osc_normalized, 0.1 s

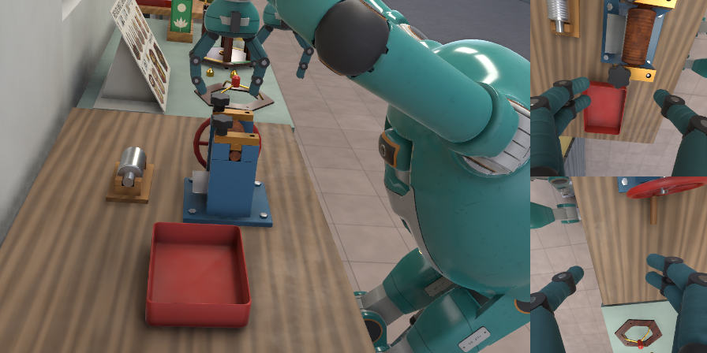R 377 -192 232, 0 0 -100, 100 -7 0, 72, tips 0 -50 146, 12 40 147, -12 40 147. L 504 58 266, 0 0 -100, -100 -7 0, 74, tips 0 50 146, 12 -41 147, -12 -41 147. Base. Camera 580 1059 590, -15 -89 -44, -99 10 12

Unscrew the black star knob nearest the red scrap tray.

[0.034, -0.003, -0.002, 0.000, 0.002, -0.335, 0.07, 0.000, 0.017, 0.000, 0.000, 0.011, 0.001, 0.000, 0.011, 0.001, -0.002, -0.002, -0.043, 0.003, -0.011, -0.018, 0.05, 0.000, -0.017, 0.000, 0.000, -0.017, 0.000, 0.000, -0.017, 0.000, 0.000, 0.000, 0.000]
